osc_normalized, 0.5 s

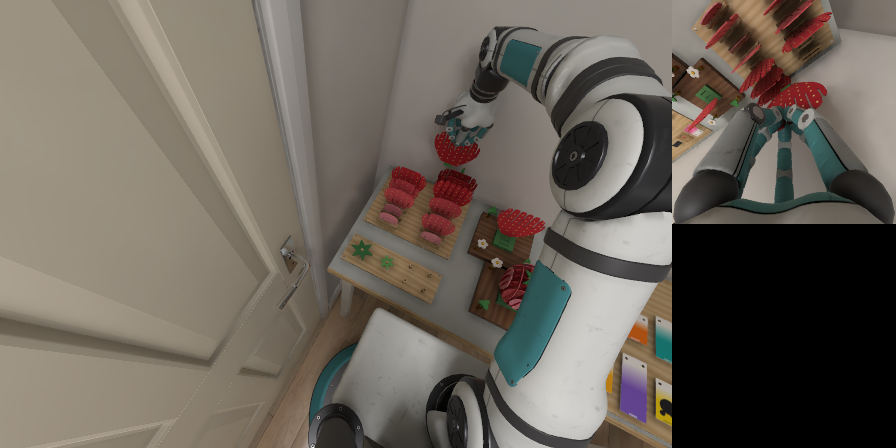R 667 207 284, 14 0 -99, 99 -1 14, 10, tips 0 -11 147, 8 -2 148, 7 12 147, -7 12 147, -9 -3 147. Base. Camera 1 220 831, 44 24 -87, 48 -88 0

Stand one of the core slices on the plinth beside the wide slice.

[-0.238, -0.652, 0.169, -0.008, 0.053, 0.004, 1.00, 0.000, -0.010, 0.002, 0.000, 0.006, 0.000, 0.000, 0.000, 0.000, 0.000, 0.000, 0.000, -0.008, 0.006, 0.001, 0.000, 0.000, 0.000]
